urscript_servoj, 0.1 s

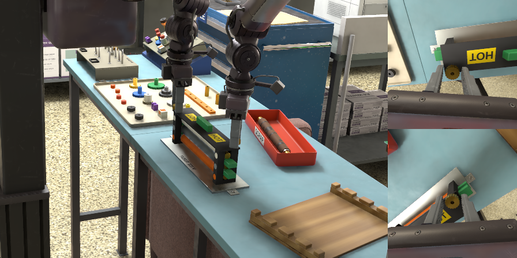R joints 99 31 -128 115 -56 -7 -156, 376 -131 115, 0 0 -100, -56 -83 0, 33. L joints 79 39 -106 120 -74 -19 157, 335 123 115, 0 0 -100, -21 -98 0, 33. Torso joints 930. Base. Camera -332 -1357 706, 41 83 -37, 91 -41 6
servoj([1.7298, 0.5383, -2.2388, 2.0113, -0.9773, -0.1165, -2.7215]) # right
rq_move(178) # right
servoj([1.3740, 0.6787, -1.8478, 2.0882, -1.2905, -0.3334, 2.7462]) # left
rq_move(178) # left
set_torso([0.930])
set_base([0.000, 0.000, 0.0000])

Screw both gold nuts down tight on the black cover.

servoj([1.7290, 0.5397, -2.2402, 2.0106, -0.9750, -0.1169, -2.7264]) # right
rq_move(255) # right
servoj([1.3734, 0.6765, -1.8477, 2.0861, -1.2907, -0.3327, 2.7465]) # left
rq_move(255) # left
set_base([0.000, 0.000, 0.0002])
